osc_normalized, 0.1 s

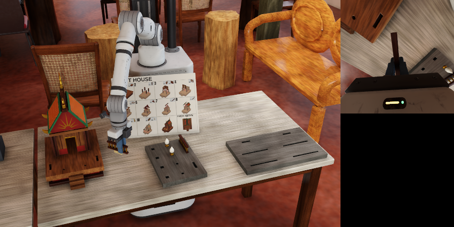R 648 -260 114, 0 0 -100, -73 68 0, 11. Base. Camera 1997 -365 1105, -83 20 -52, 24 97 -2

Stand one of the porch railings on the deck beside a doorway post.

[-0.011, -0.059, 0.008, 0.004, 0.002, -0.110, 1.00, 0.000, 0.000, 0.000]
